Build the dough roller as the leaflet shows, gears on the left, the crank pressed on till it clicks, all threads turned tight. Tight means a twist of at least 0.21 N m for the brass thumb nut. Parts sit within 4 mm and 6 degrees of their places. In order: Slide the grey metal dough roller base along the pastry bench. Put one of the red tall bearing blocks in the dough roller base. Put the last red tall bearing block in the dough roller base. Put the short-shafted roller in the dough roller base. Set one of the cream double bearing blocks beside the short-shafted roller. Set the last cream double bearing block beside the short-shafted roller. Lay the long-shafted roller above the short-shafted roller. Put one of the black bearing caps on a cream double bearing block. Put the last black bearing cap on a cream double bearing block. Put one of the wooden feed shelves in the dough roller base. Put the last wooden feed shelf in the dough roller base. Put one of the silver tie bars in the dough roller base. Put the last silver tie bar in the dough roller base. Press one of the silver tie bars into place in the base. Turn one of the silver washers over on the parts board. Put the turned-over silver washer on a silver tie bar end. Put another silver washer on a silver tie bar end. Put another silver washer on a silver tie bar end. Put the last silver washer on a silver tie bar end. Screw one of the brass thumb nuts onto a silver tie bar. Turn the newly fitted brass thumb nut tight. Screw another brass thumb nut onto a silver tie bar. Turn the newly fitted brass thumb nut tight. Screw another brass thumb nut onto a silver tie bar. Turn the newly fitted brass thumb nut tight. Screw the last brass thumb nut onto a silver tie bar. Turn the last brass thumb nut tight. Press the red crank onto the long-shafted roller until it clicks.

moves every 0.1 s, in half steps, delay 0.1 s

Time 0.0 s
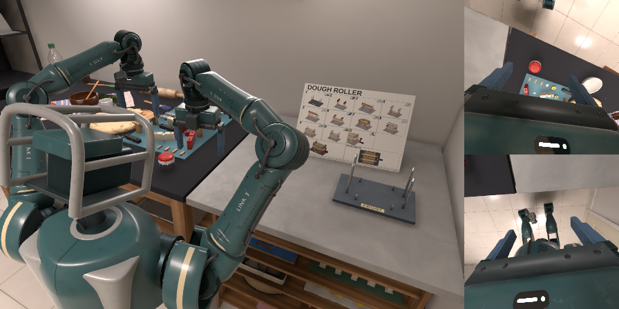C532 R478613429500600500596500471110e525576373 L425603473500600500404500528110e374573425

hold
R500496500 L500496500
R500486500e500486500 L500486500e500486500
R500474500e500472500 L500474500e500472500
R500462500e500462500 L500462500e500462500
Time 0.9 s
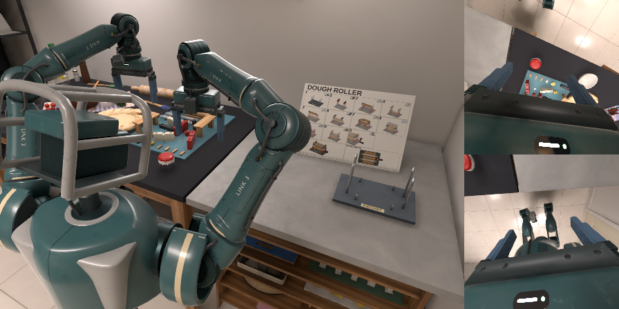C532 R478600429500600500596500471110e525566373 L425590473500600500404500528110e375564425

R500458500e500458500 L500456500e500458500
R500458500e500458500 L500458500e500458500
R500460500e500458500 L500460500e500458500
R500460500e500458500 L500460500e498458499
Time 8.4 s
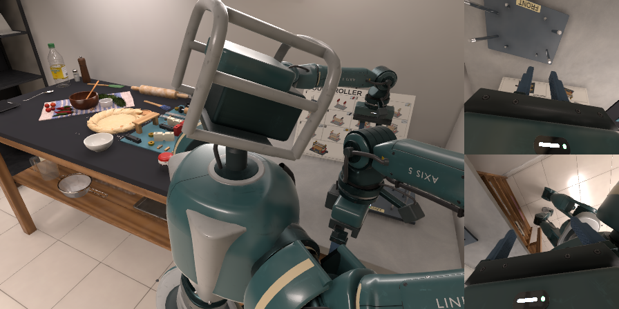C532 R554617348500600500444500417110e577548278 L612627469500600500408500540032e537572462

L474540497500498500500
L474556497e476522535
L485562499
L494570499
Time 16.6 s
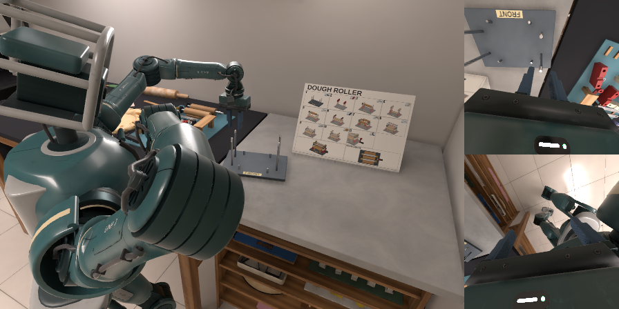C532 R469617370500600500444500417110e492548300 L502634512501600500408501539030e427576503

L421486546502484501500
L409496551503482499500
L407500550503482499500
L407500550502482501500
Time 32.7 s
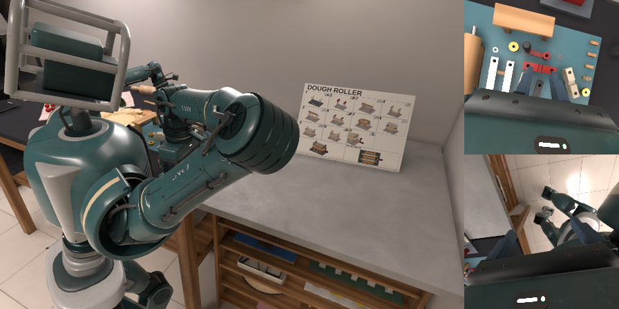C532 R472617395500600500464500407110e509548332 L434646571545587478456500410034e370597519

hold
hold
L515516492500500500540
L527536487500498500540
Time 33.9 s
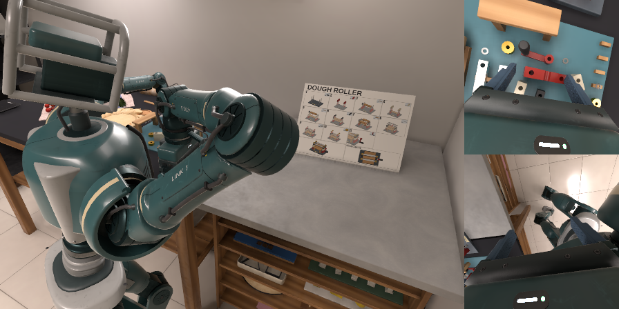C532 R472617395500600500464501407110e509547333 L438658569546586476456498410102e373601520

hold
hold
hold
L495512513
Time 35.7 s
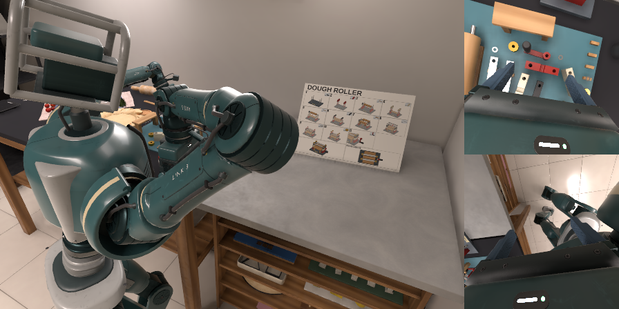C532 R472617396500600500464500407110e509548332 L435648570544587478455500411104e370598519

L508556493500502500500
L503550499e508508502
L502538501e507502499
L499528502
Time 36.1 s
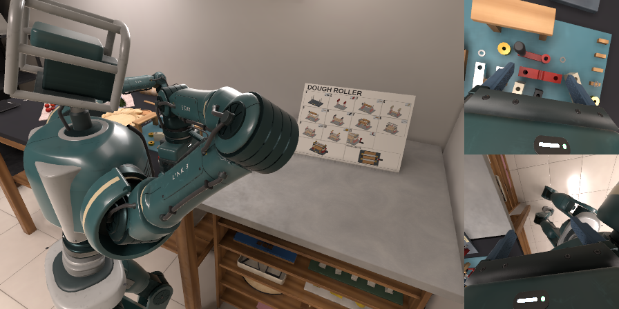C532 R472617396500600500464500407110e509547332 L438659568544587476453500412104e371601520

L499522502
L500514500
hold
hold
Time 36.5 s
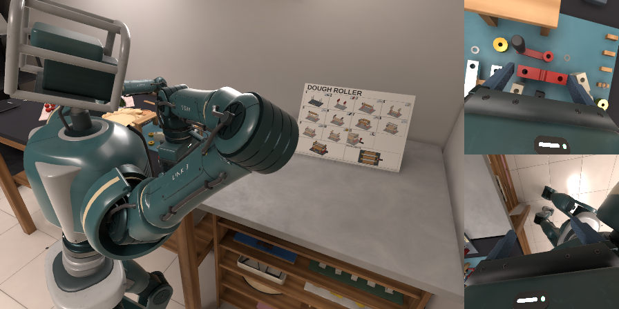C532 R472617396500600500464500407110e509548332 L438664568544587477453500412104e372602520

hold
L500500500500500500460
L500500500500500500460
L500500500500500500460
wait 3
L500500500500500500460
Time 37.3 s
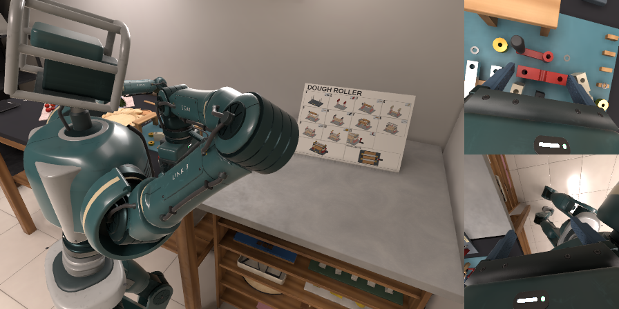C532 R472617396500600500464500407110e509548332 L438664568544587477453500412099e372602520

L500500500500500500460
L500500500500500500490
L500500500500500500490
L500500500500500500490
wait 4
L500478500
L500454500
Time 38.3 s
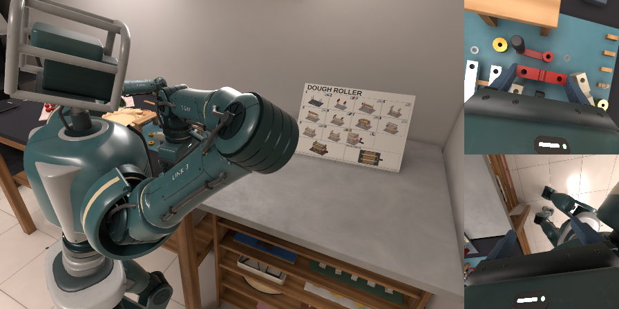C532 R472617396500600500464500407110e509548332 L438664568544587477453500412089e372602520

L500432500
L498418499
L498404499
L501396498
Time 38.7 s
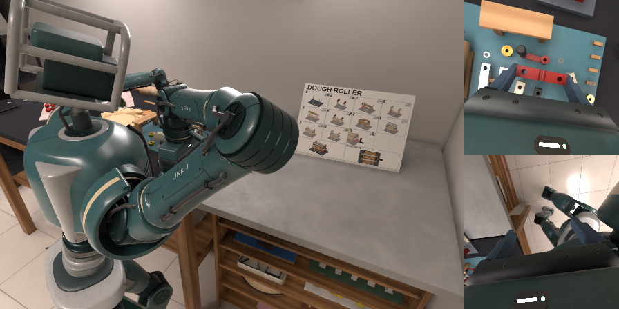C532 R472617396500600500464500407110e509548332 L438651568544587477453500412089e371598519

L510394494
L524400486500498500500
L549428468500496500500e511472497
L572460450500494500500
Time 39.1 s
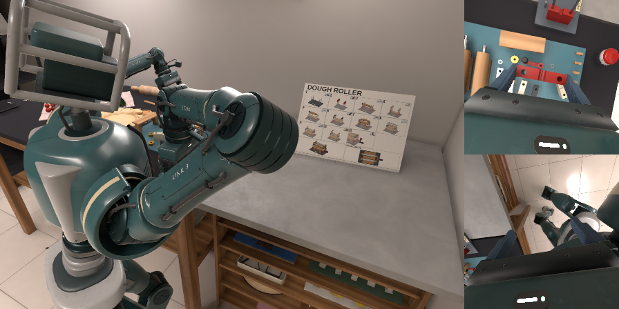C532 R472617396500600500464500407110e509548332 L441628566544587477454500411089e372592519

L586482442500494500500
L589494441500494500500
L589500441500494500500
L590500439501494498500
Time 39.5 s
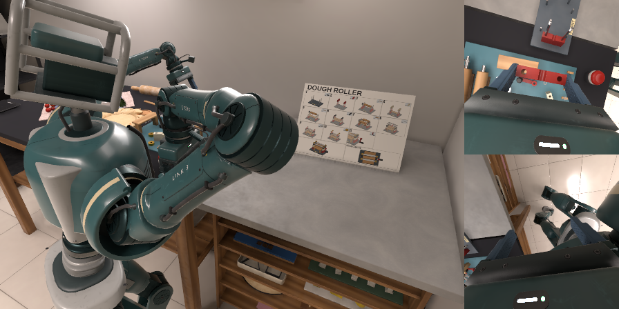C532 R472617396500600500464500407110e509548332 L458623555545587479458500409089e376589520

L591498438499492497500e539484503
L590498439498492499500e549478502
L589498441500494500500
L589498441500494500500
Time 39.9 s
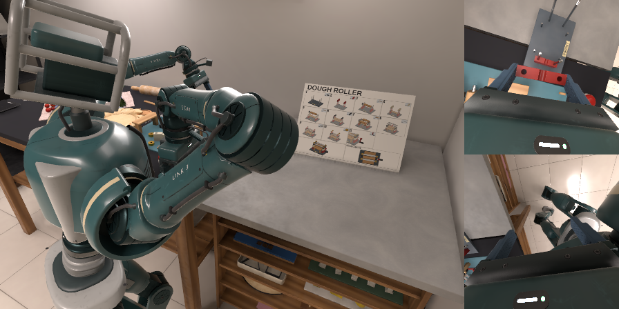C532 R472617396500600500464500407110e509548332 L478623541546587481463500407089e385586520

L590498439501492498500
L591498440501492498500
L589498441500494500500
L589498441500494500500
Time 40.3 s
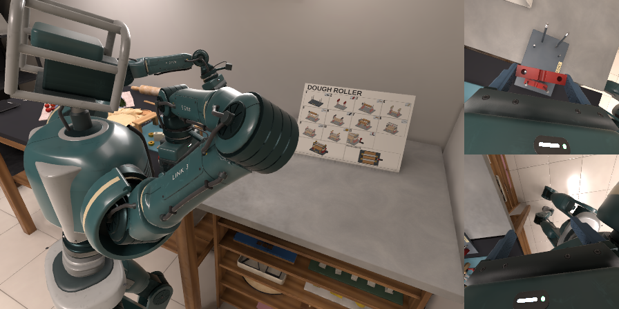C532 R472617396500600500464500407110e509548332 L497623528547587484468500405089e399583519

L589498441501492498500e574482476
L589498441499492497500e577482471
L589498441500492500500
L590500439500492500500
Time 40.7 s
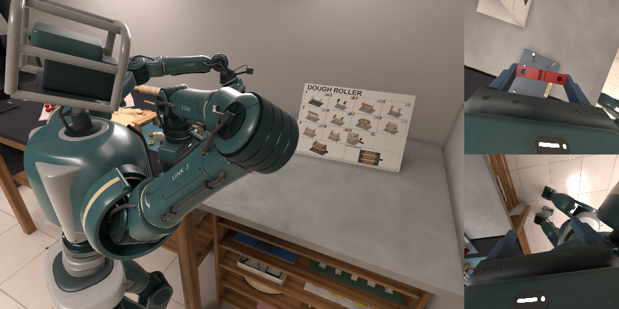C532 R472617396500600500464500407110e509548332 L517623515548587487473500404089e416580514

L590498439501494498500
L589498441501494498500
L581500446501494498500
L568506455500494500500
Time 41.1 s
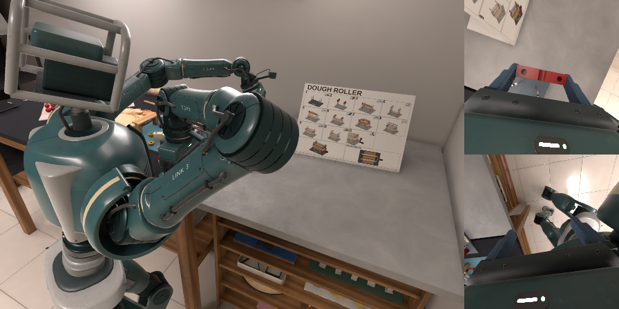C532 R472617396500600500464500407110e509548332 L536623502548587489478500402089e435579503

L542516473
L514524492501498498500
L501516503
hold
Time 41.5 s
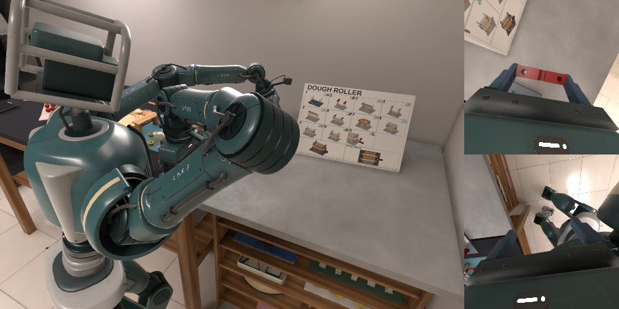C532 R472617396500600500464500407110e509548332 L546626495549587491481500402089e444582496

L501498498
hold
hold
hold
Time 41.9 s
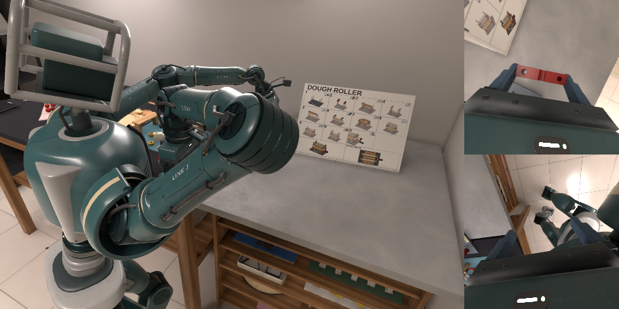C532 R472617396500600500464500407110e509548332 L546627496549587491481500402089e444582496

L472498519500508500500
L442498539500516500500
L420498559498522499500
L414500562497524501500
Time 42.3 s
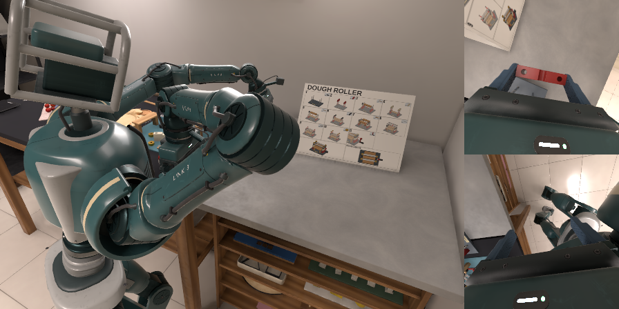C532 R472617396500600500464500407110e509548332 L538627501548587487473501404089e439582501

L416500559499524502500e432504545
L426498549502522501500
L445498538500516500500
L463500526500510500500
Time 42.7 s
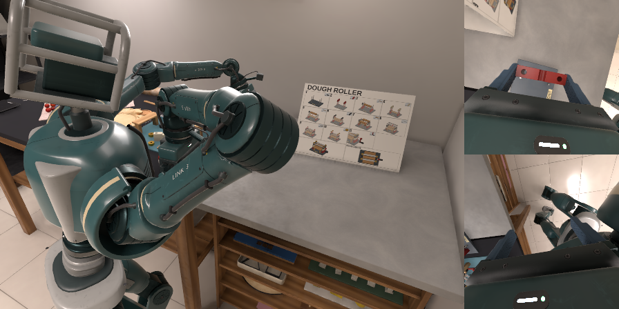C532 R472617396500600500464500407110e509548332 L521627513545587479458500409089e424583512

L482500513500506500500
hold
hold
hold
hold
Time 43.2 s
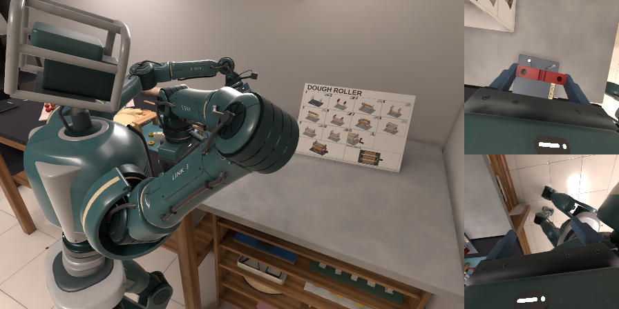C532 R472617396500600500464500407110e509548332 L518627516544587477454500411089e420585514

L518504492
L533510481
L534510480
L523506487
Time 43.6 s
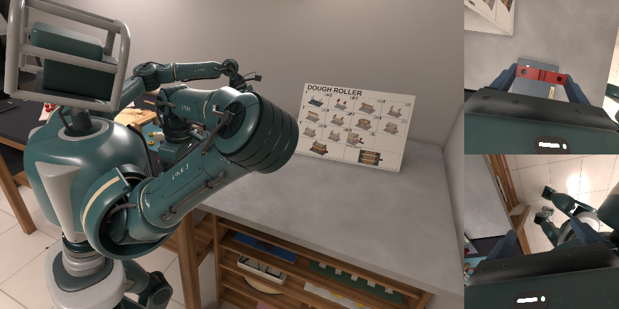C532 R472617396500600500464500407110e509548332 L522629513544587477454500411089e423585512

L512502495500498500500
hold
hold
hold
L498504499
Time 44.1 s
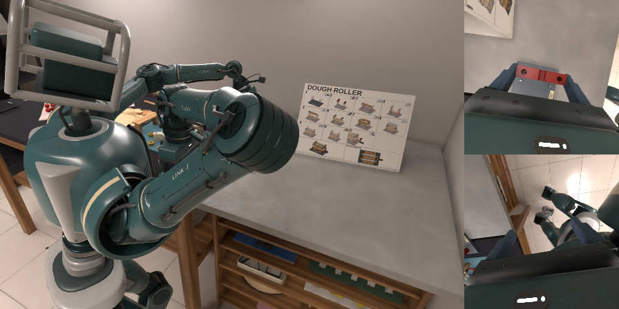C532 R472617396500600500464500407110e509548332 L525630512544587478455500411089e427586511

L500510500
L499512502
L499510502
hold
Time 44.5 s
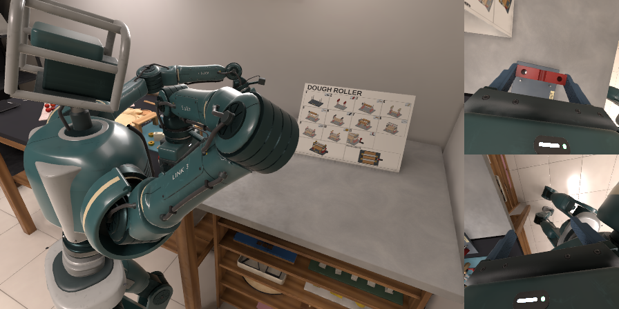C532 R472617396500600500464500407110e509548332 L525632512544587478455500411089e427586511

hold
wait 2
L500506500
L500514500
L500516500
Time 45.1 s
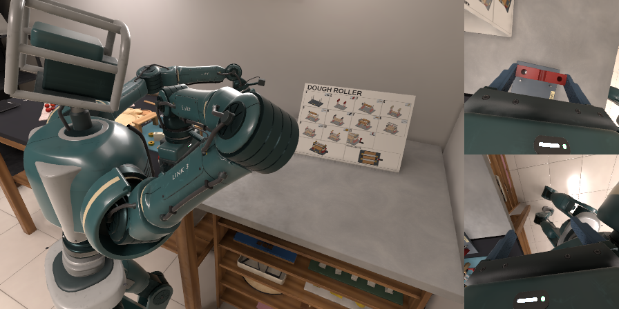C532 R472617396500600500464500407110e509548332 L525633512544587478455500411089e426587511

L500514500
hold
hold
hold
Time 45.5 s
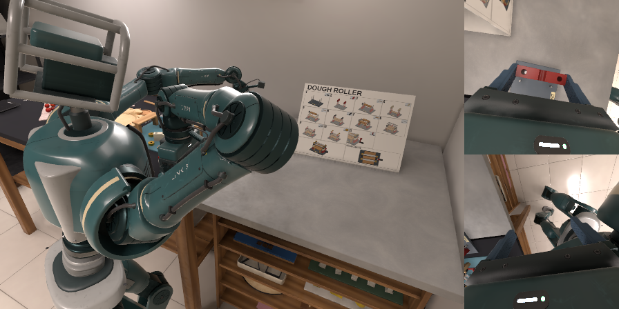C532 R472617396500600500464500407110e509548332 L525635512545587477455500411089e426588511

L501506498
L504504497
L503502499
L502502501
L501502503
L499502502
hold
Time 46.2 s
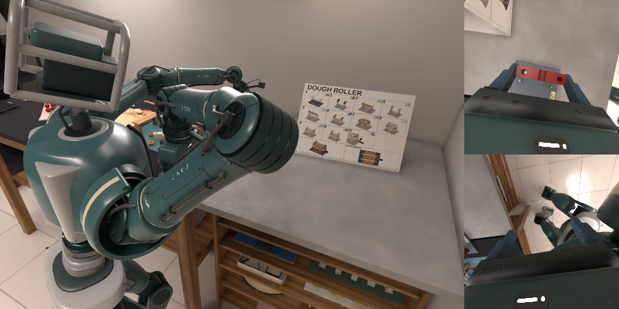C532 R472617396500600500464500407110e509548332 L525635512544587477455500411089e427588511

L497502501
L496502498
hold
L502498496
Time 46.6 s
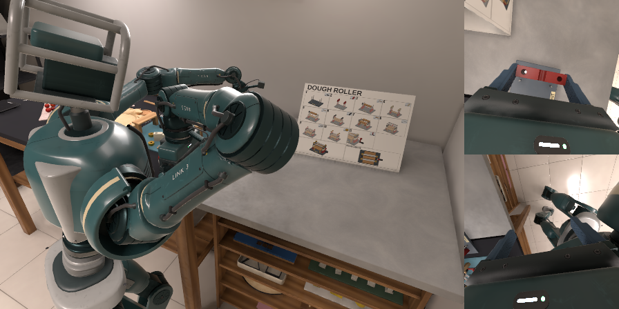C532 R472617396500600500464500407110e509548332 L524635512544587477455500411089e426588512

L504496497
hold
L504498500
L504498502
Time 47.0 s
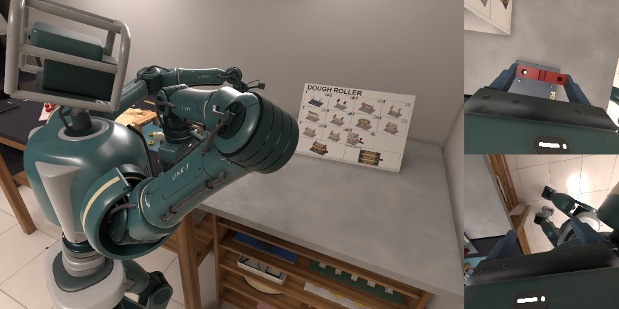C532 R472617396500600500464500407110e509548332 L525635512544587478455500411089e426588511

L504498502
L502498501
L500498500
L500500500
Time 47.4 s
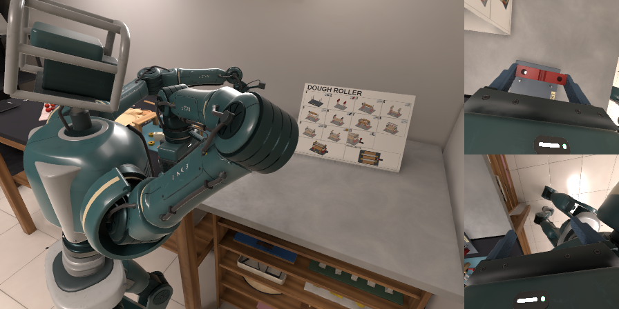C532 R472617396500600500464500407110e509548332 L525635512544587477455500411089e427588511

L500502500
L500504500500500500500
L500502500
hold
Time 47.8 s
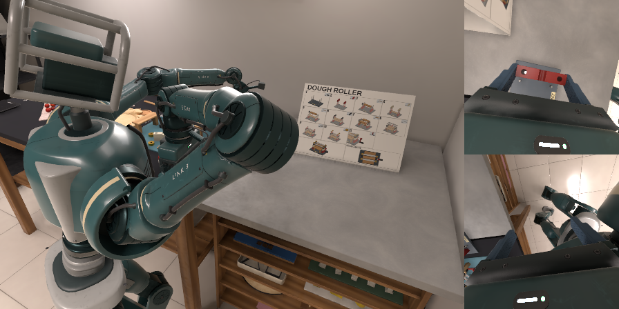C532 R472617396500600500464500407110e509548332 L525636512544587478455500411089e427589511

hold
L500524500
L500548500
L500564500
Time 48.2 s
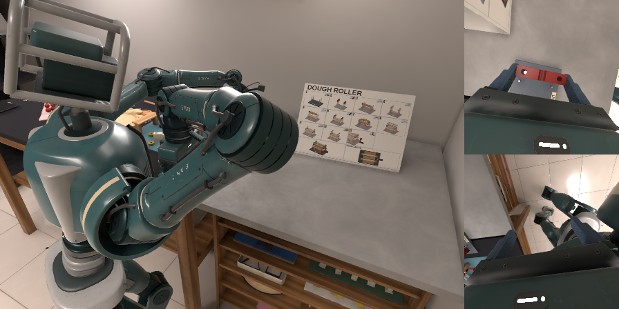C532 R472617396500600500464500407110e509548332 L525639512544587478455500411089e426589512

L500564500
L500564500
L500560500
L500550500
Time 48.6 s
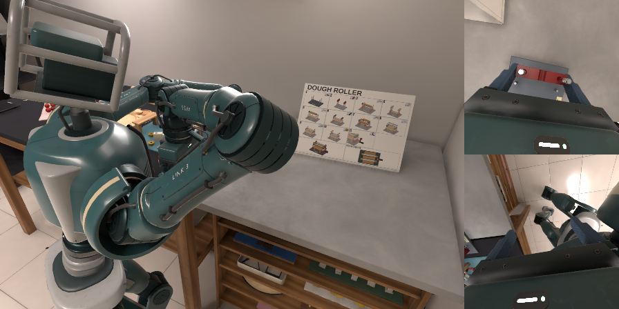C532 R472617396500600500464500407110e509548332 L525653512544587478455500411089e427596512

L502538501e504512497
L502528501
L502518501
L500510500
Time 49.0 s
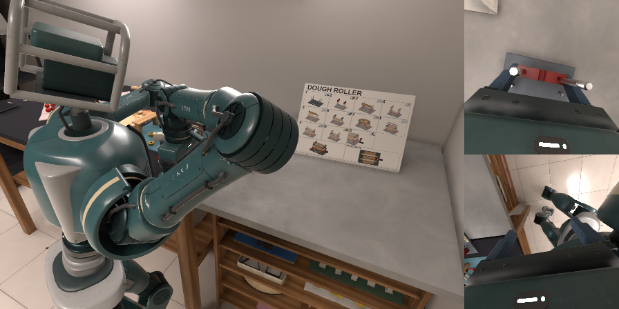C532 R472617396500600500464500407110e509548332 L525661512544587477455500411089e427600512

hold
hold
L503502499500500500515
hold
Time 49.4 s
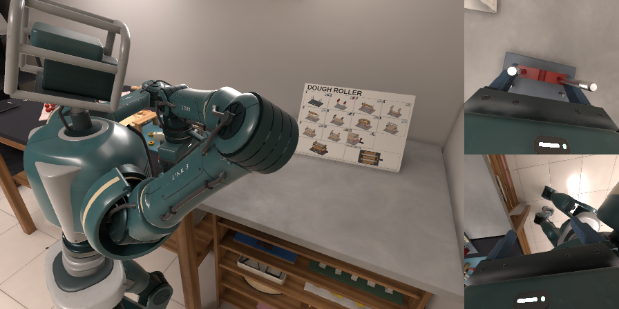C532 R472617396500600500464500407110e509548332 L525662512544587477455500411090e427600512

L500502500
hold
hold
hold
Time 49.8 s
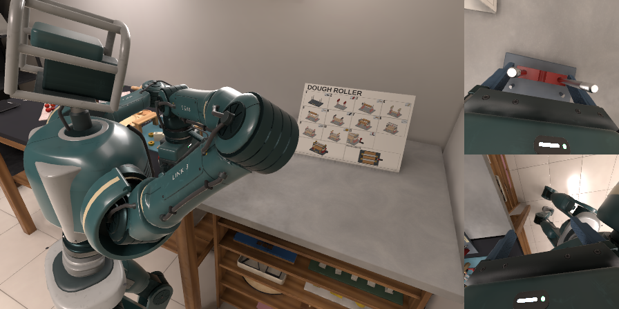C532 R472617396500600500464500407110e509548332 L525662512544587477455500411104e428601512

L500478500
L500456500
L500434500
L498424499
